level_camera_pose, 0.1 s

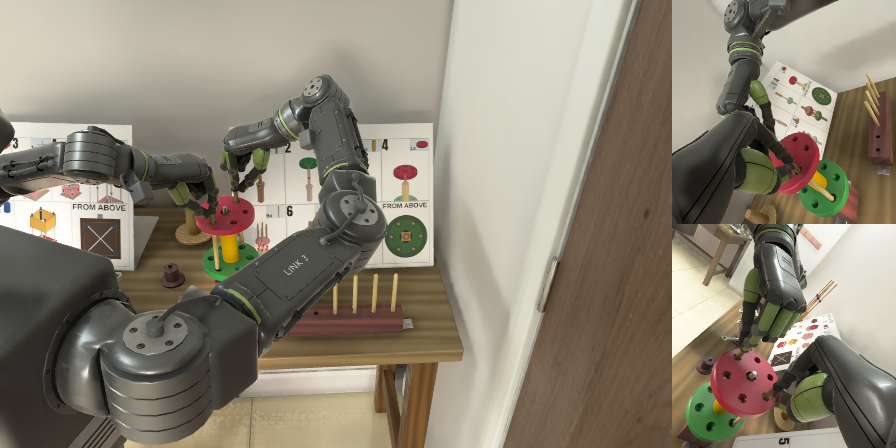R -170 581 890, -29 96 -1, -96 -29 -2, 0, tips 14 38 123, 18 49 125, 6 44 68, -10 41 61, -21 40 55. L -212 586 818, 23 95 19, -73 30 -62, 0, tips 15 -42 123, 17 -54 125, 6 -44 68, -9 -41 61, -21 -40 55. Base. Camera 836, 1 60 80, 100 -1 0
R457645472471596499404471498000t500500500i500500500m500500500r500500500l500500500 L447646455523595519427530438000t500500500i500500500m500500500r500500500l500500500 B500500500

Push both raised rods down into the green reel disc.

R457646473471596499404471498000t500504499i500502500 L447647454523595519427530438000t500497499i501503499m500500501
